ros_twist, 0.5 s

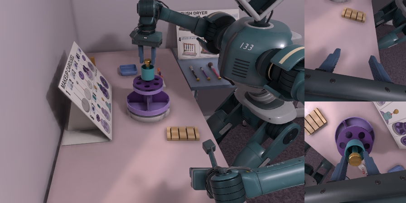R 402 -176 998, 0 -1 -100, 76 -65 1, 38. L 414 319 867, -28 -71 -64, -93 37 0, 70. Base. Camera 737 713 1441, -31 -77 -56, -93 37 0

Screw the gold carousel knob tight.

right_twist: {linear: {x: 0.000, y: -0.001, z: 0.000}, angular: {x: -0.01, y: -0.02, z: -1.68}}
right_gripper: {position: 0.021}
left_twist: {linear: {x: 0.000, y: 0.000, z: 0.000}, angular: {x: 0.00, y: 0.00, z: 0.00}}
left_gripper: {position: 0.070}
cmd_vel: {linear: {x: 0.000, y: 0.000}, angular: {z: 0.000}}
